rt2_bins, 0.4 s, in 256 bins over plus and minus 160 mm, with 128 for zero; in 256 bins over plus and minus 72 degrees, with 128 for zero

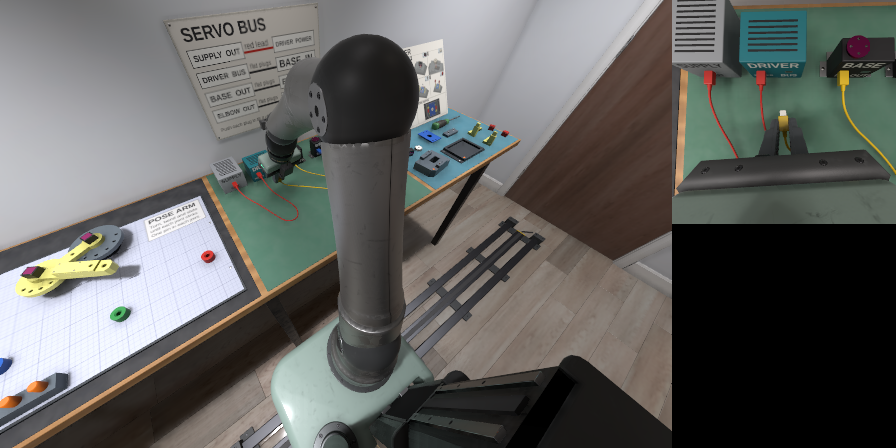R 564 -70 54, 40 5 -91, 10 -99 -1, 13. Camera -5 106 526, 51 -36 -78, -58 -82 0

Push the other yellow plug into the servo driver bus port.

0 161 124 119 128 128 120 255
